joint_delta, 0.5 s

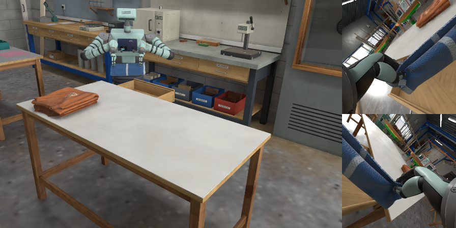R joints 68 43 -41 121 64 -121 107, 563 -98 937, 30 0 -95, 95 0 30, 0, tips 14 36 102, 18 49 105, 4 48 104. L joints 67 49 -41 123 65 -115 104, 563 129 937, 29 0 -96, -96 0 -29, 0, tips 18 -36 103, 18 -50 106, 6 -45 104. Torso joints 162. Base. Camera 3061 131 1575, -91 10 -40, 10 99 3

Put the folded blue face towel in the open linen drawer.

R501498499499501498502500t504530481i498476488m500489494 L499502501501500502499500t499470482i498526486m498510495 B506536472
